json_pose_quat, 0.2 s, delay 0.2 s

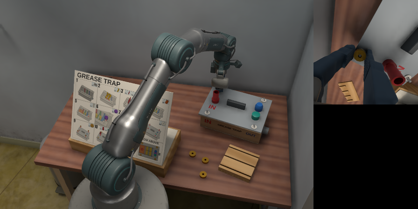R 470 -523 137, 0 -1 -100, -92 40 0, 27. Base. Camera -573 -78 1197, 69 -10 -72, -20 -98 -6
{"arm": {"position": [0.470, -0.523, 0.137], "rotation": [0.003, 0.547, -0.837, 0.002], "gripper": 0.027}, "base": [0.000, 0.000, 0.000]}

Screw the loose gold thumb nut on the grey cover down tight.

{"arm": {"position": [0.481, -0.514, 0.137], "rotation": [-0.002, 0.088, -0.996, 0.002], "gripper": 0.000}}
